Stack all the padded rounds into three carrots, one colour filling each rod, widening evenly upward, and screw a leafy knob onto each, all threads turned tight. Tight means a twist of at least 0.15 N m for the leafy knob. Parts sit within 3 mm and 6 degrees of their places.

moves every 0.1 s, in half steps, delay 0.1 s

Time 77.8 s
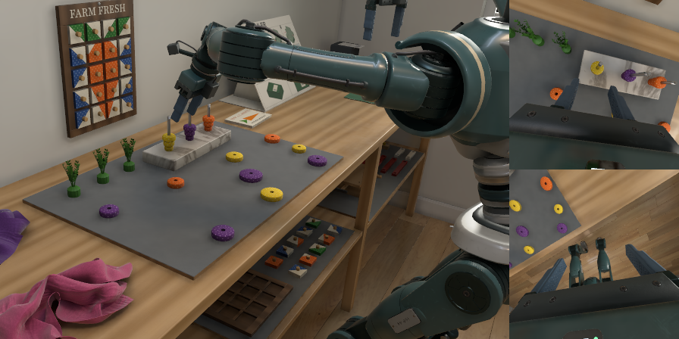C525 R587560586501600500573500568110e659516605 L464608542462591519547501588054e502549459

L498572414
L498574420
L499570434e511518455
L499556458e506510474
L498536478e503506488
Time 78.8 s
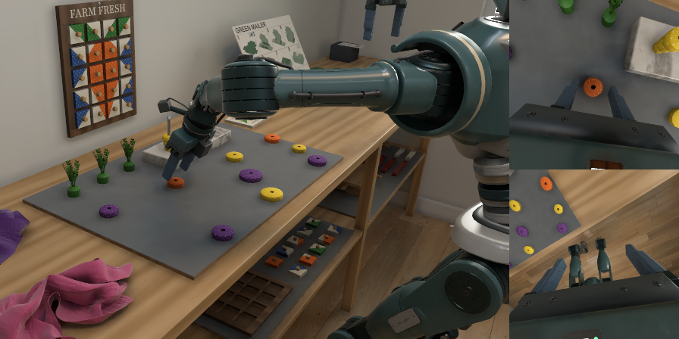C525 R587560586501600500573500568110e659516605 L464632517462591519548501588054e505557439

L500530502
L500534500
L500524500
L500512500
hold
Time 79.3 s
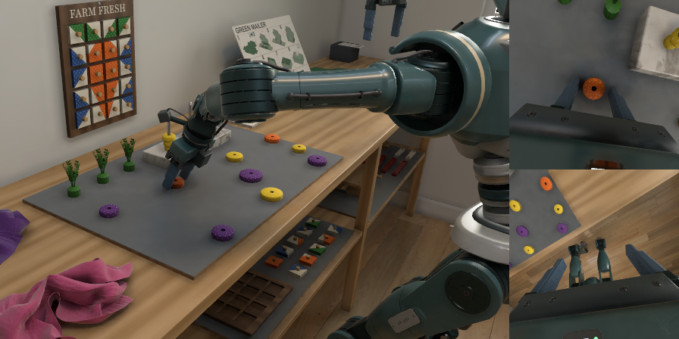C525 R587560586501600500573500568110e659516605 L463638517462591519548501588054e504559441

hold
L500500500500498498460
L500500500500498498460
L500500502500500500460
hold
L500500500
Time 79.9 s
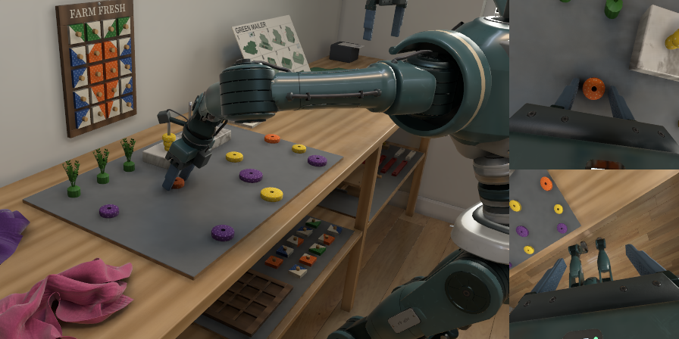C525 R587560586501600500573500568110e659516605 L463638517463591519547501588054e504559441

L500500500500500500460
L500500500500500500490
L500500500500500500490
L500494500500500500490
L500470500
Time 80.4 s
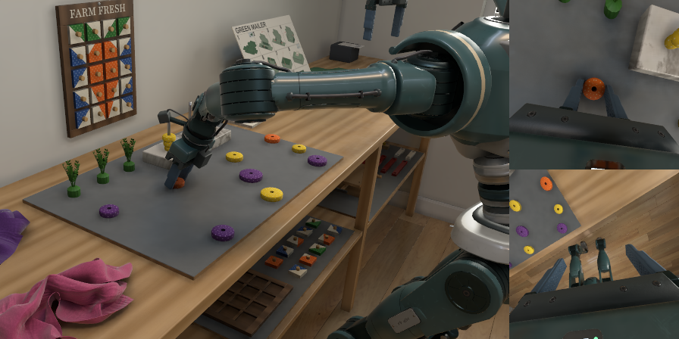C525 R587560586501600500573500568110e659516605 L464638517463591519547501588039e504559441

L500444502
L503422518
L507408540
L511414565500500500500e489470547
L514428581e487468569
